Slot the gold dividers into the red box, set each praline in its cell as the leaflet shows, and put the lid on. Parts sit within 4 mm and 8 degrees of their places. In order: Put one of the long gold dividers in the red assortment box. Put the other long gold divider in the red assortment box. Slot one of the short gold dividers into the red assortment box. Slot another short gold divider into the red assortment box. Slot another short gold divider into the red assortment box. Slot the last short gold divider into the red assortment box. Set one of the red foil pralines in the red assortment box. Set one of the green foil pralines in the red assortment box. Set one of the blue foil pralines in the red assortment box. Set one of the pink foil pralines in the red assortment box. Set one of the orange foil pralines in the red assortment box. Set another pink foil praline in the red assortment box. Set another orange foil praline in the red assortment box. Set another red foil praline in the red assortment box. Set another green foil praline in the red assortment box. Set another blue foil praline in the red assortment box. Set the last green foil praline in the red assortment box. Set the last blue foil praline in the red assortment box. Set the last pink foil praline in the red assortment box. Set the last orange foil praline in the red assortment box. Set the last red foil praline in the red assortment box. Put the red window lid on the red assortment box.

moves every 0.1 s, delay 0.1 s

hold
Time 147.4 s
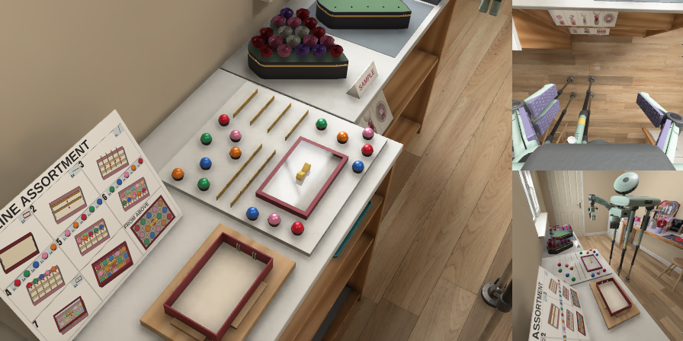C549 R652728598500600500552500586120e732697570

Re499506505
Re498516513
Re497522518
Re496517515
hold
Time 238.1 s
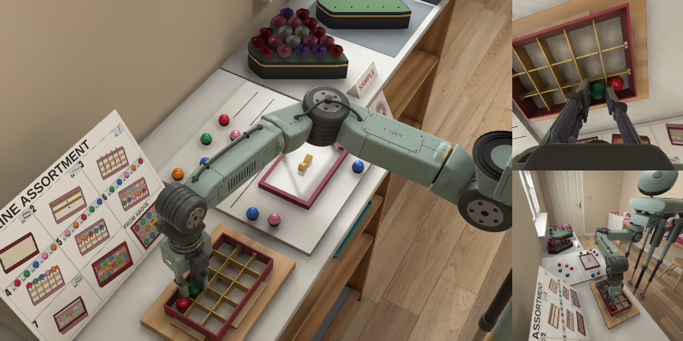C549 R466777421500600500427500432026e532720483

hold
hold
hold
R500500500500500500510
R500500500500500500506
hold
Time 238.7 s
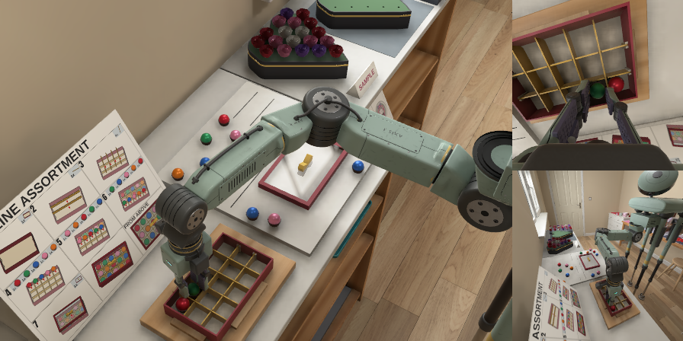C549 R466778421500600500427500432029e532720483

hold
R500497500
R500490500
R503486504
R508486510e507489510
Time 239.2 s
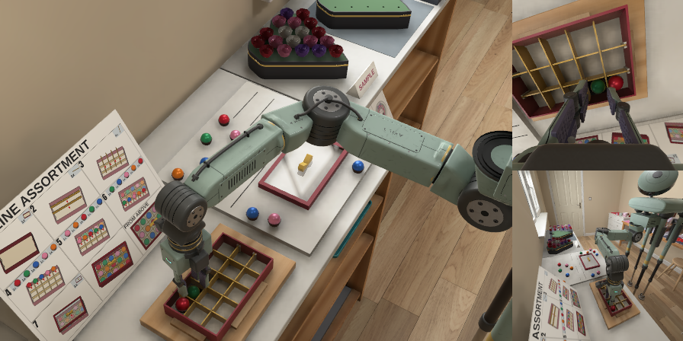C549 R466775422500600500427500432032e532720483

R515490521500498499500e513489520
R524493532500495499500
R530496541500493500500
R533498545500492500500e533500544
R533499545500492499500e536499541
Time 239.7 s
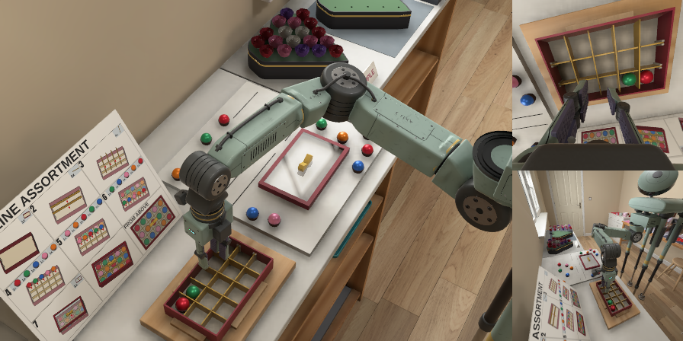C549 R477771437499600500433499426032e542716497

R533500545500492499500e538500538
R534501546500491499500e540503536
R533502544500491499500e540505532
R530504541500493499500e538507527
R525507535500495499500e532506520
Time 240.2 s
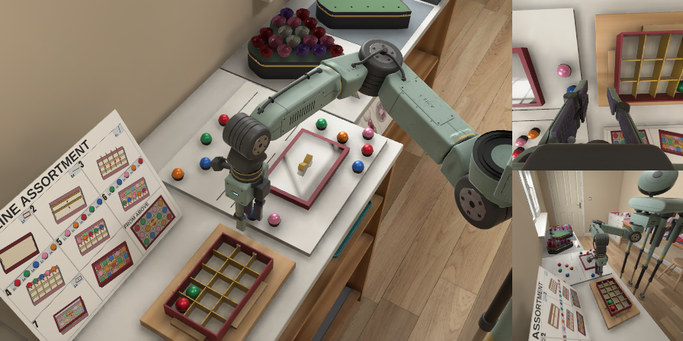C549 R495771461499600500445499417032e563717518

R519511526e526506515
R511514514
R505514507
R501510503
R500506501
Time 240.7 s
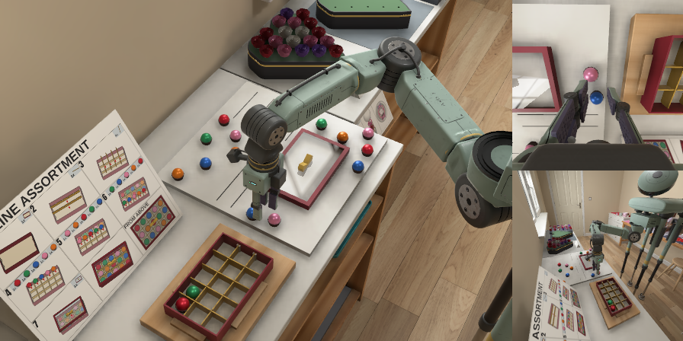C549 R503777471500600500447500415032e575721525

hold
hold
hold
R494501503500502500506
R488502507500504500500
R486507509500506500500
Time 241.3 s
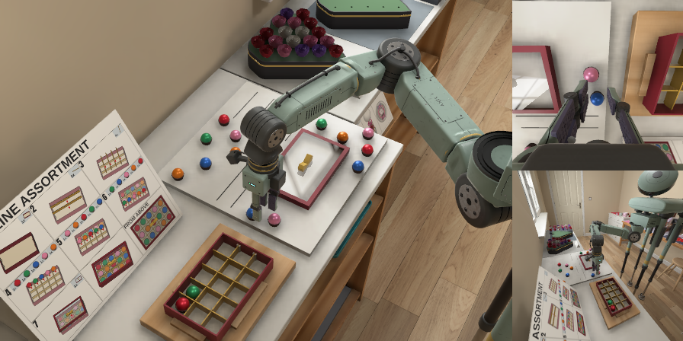C549 R502778471500600500447500415033e575722525

R488512508500507500500
R492512505
R497509502
R500505500
hold
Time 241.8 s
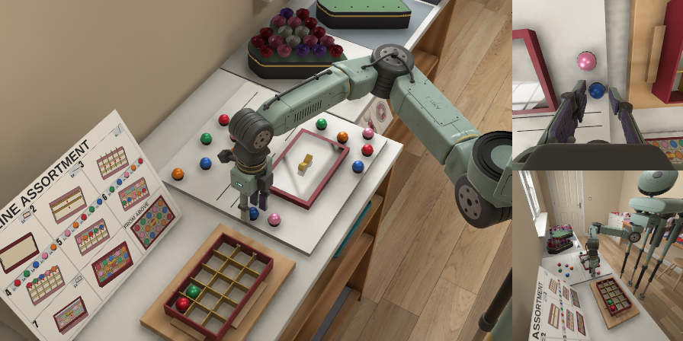C549 R496783475500600499440500420038e572725524

hold
hold
R500500500500501500486
Re501494500
hold
hold
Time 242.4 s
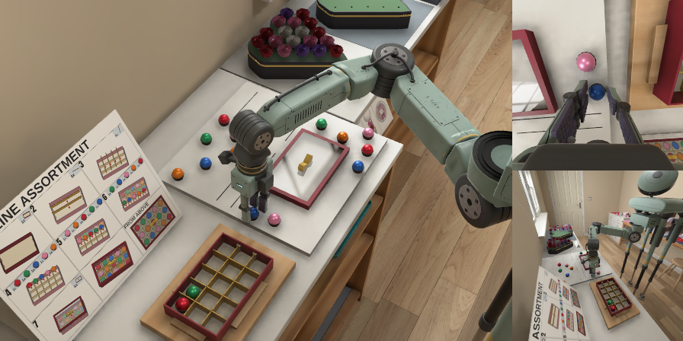C549 R497784475500600500439500421030e572724524

hold
R500499500500500500495
hold
hold
R500497500
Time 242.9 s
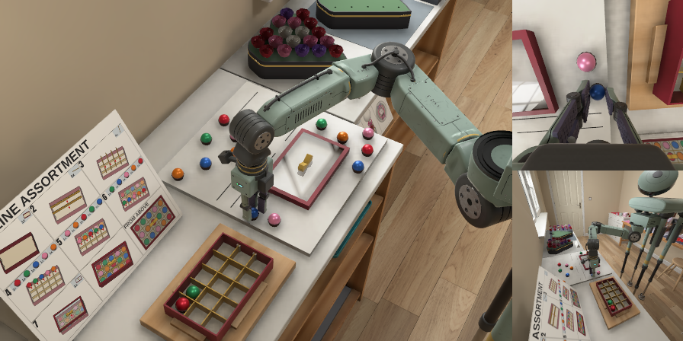C549 R497783474500600500439500421026e572724524

R500491500
R499483499
R498478497
R495477492
R492479486500501500500
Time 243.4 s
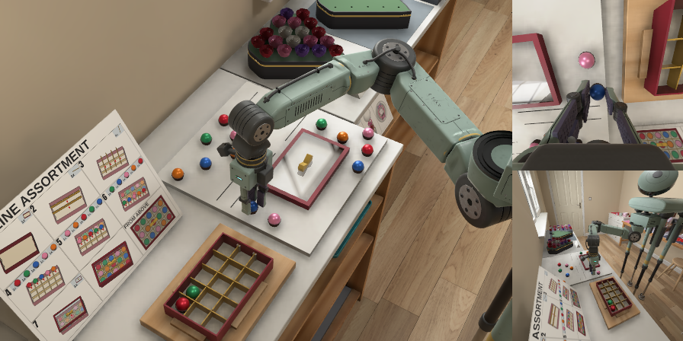C549 R496776474500600500439500421026e572721524

R489483481501503500500
R486488475500504500500e479490485
R483492469500504500500e474491481
R479495464500504500500e470494477
R477498459500505500500e467497473
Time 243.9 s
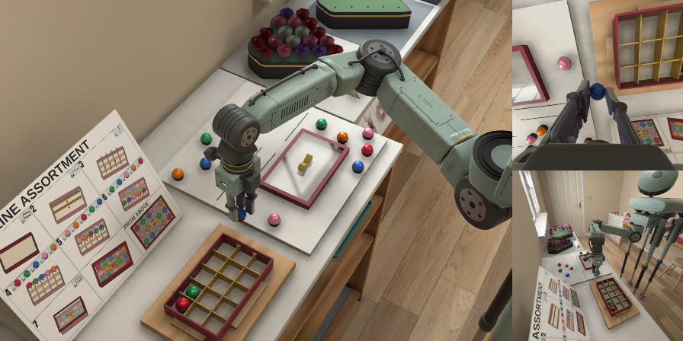C549 R488768460500600500435500424026e562716516

R475500456500505501500e466498469
R474501455500505501500e466500466
R475503456500505501500e469500465
R479507463500504501500e476501470
R484509472
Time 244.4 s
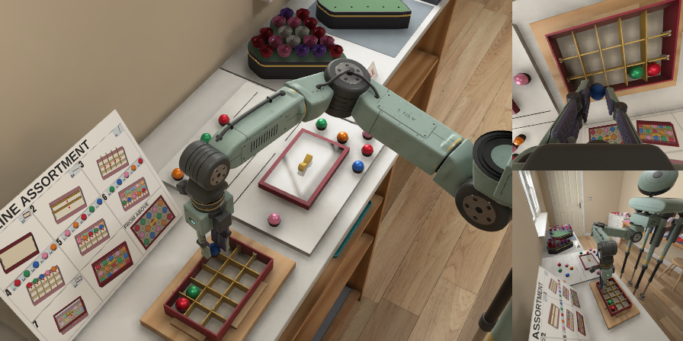C549 R475769437501600500428501430026e543715499

R489513481499501501500
R494516491
R498516497
R500512499
R500507500
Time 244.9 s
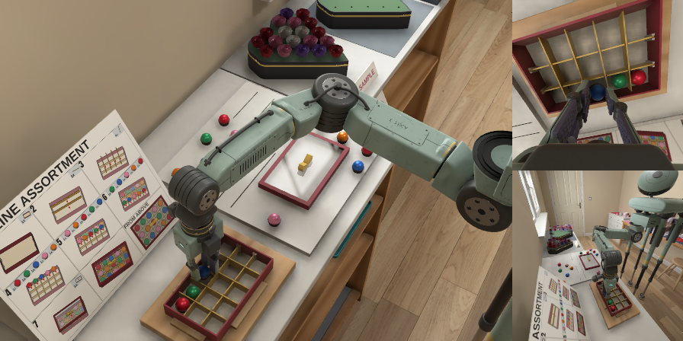C549 R471776430500600500427500432026e537719492

hold
hold
hold
R501500500500500500510
R501500500501500500506
R500500500
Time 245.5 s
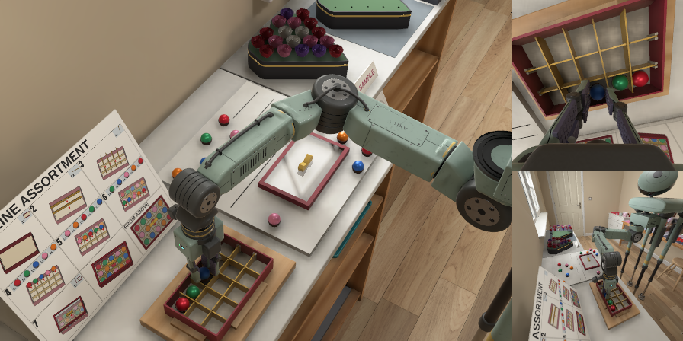C549 R471778430500600500427500432028e537720492

R500500500500500500500
R500497500
R500491500
R503487502e503491502
R508487506e507489507
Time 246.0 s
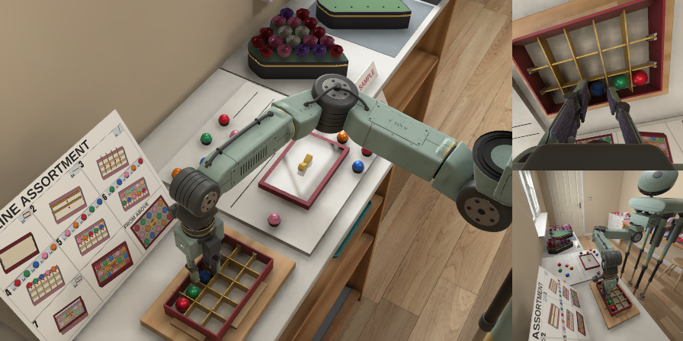C549 R471776430500600500427500432032e537719492

R517489515500499500500
R528492524500497500500
R535495530500496499500e530496535
R540498533500495499500e535497537
R541499534500494499500e538501537
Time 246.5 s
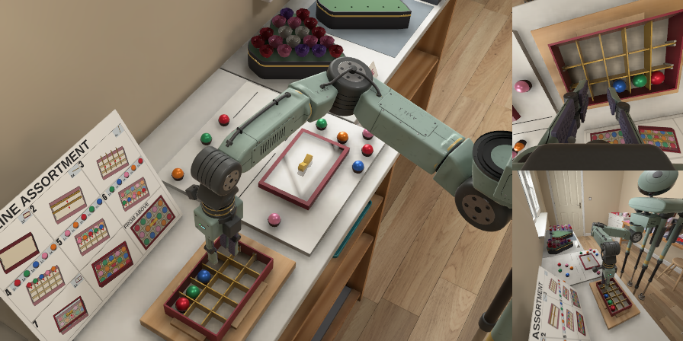C549 R483771439499600500430500429032e547715503

R542500535500493499500e540501534
R540501534500494499500e542501531
R541502534500494499500e544504529
R536504529500495499500e540506524
R529508524500497499500e533508518
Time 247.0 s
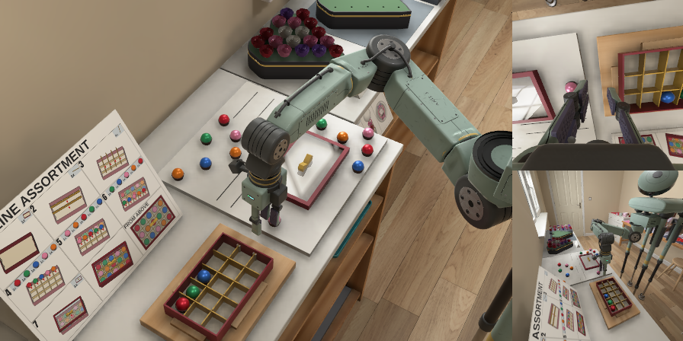C549 R505771458499600500438499422032e569716521

R522512518e525509513
R512514511500499499500e514507507
R505513505
R501509501
R500505500
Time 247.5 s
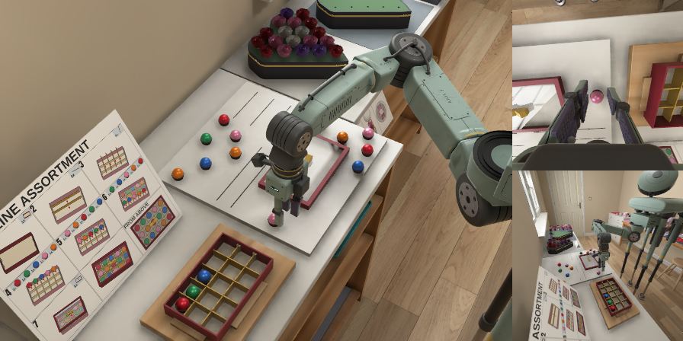C549 R515777466500600500441500419032e581720527

hold
hold
hold
R495501504500501500506
R489502509500502500500
